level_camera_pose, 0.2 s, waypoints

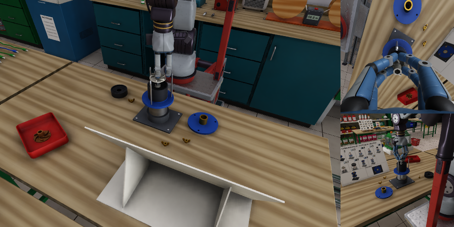R -15 393 666, 0 100 0, 8 0 -100, 0, tips 18 -4 146, 18 8 146, -18 15 146, -18 -15 146. Base. Camera 611, 2 66 75, 100 -3 0
R496598416500600500508500400000t500500500i500500500m500500500r500500500 B500500500

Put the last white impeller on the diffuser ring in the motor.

R496601416t500503499i500496498m500497499r500503499
